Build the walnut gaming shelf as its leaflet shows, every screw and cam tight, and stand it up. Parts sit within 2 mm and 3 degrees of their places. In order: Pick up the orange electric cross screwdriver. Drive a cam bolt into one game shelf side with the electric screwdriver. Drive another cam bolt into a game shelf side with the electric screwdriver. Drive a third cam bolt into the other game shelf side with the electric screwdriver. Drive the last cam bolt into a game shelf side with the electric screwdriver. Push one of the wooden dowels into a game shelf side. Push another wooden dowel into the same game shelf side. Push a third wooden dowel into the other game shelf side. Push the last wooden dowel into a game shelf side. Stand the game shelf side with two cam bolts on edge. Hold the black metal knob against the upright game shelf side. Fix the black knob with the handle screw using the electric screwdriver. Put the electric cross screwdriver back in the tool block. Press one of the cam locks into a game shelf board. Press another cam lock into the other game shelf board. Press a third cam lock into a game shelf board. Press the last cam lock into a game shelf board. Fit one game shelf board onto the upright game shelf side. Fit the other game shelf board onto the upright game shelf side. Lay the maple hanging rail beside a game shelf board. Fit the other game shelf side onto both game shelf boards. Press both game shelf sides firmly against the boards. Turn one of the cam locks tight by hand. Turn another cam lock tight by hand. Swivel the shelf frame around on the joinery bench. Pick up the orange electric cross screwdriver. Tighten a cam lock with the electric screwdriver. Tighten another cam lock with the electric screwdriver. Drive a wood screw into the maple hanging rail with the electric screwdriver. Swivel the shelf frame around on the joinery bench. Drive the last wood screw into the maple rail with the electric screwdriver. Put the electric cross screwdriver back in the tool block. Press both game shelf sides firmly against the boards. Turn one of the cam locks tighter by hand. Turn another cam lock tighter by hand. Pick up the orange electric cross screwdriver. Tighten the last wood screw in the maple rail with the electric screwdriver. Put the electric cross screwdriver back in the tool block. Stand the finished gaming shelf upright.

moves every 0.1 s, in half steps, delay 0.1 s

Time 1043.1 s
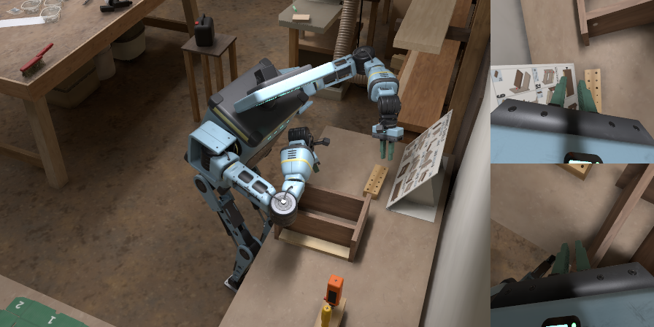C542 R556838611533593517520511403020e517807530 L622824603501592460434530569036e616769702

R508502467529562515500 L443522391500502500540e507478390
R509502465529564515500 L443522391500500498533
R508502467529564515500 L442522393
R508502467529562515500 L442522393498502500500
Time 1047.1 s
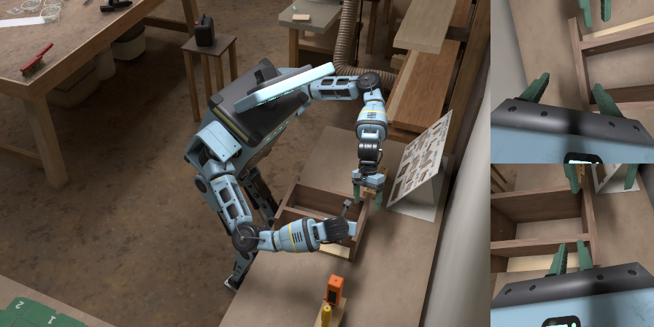C542 R575841539528571564594494466020e488827518 L596834557501592461435530570084e610768653

R503502495504510507500
hold
hold
hold
L500512500
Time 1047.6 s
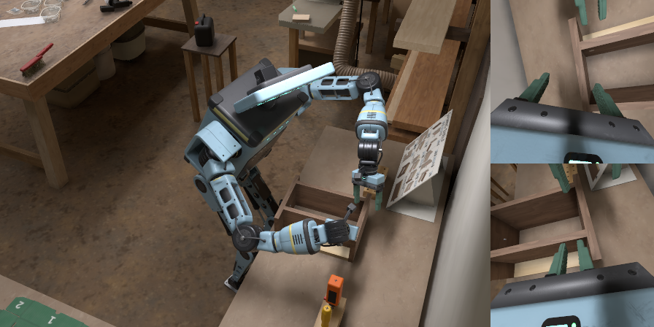C542 R575841538528570565592500460020e488827518 L596834557501592461435530570084e610768653

L500528500
L499548498
L499558498e502526490
L498562500e501524488
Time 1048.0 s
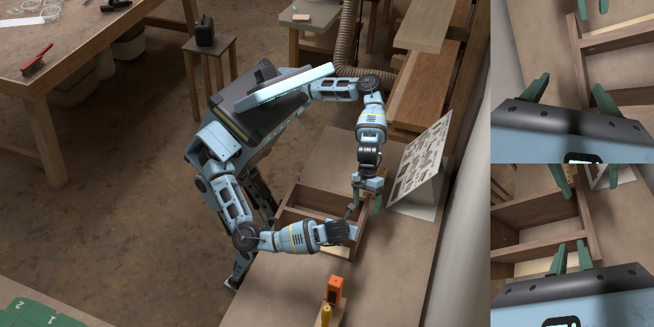C542 R575841538529570565592500460020e488827518 L596842556500592461435530570084e610772652

L496556499e500526490
L498542500e500518492
L500524498
L500512500
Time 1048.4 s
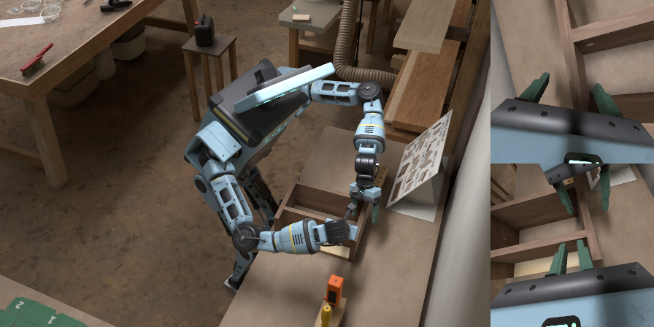C542 R575841538529571565592500460020e488827518 L596852556500592461435530570084e610776650

hold
hold
R500510502 L493498486495502503500
R501524502 L483496471488504505500
